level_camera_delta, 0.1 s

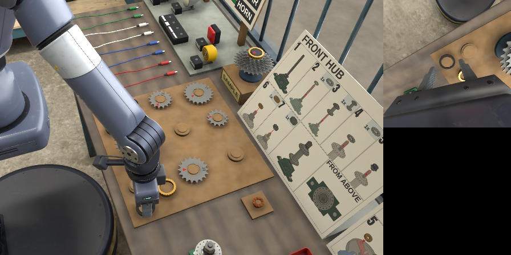R -54 779 424, 0 100 0, -22 0 97, 58. Base. Camera 828, 5 77 63, 100 -7 0

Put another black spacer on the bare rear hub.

R500504500500500500500 B500500500
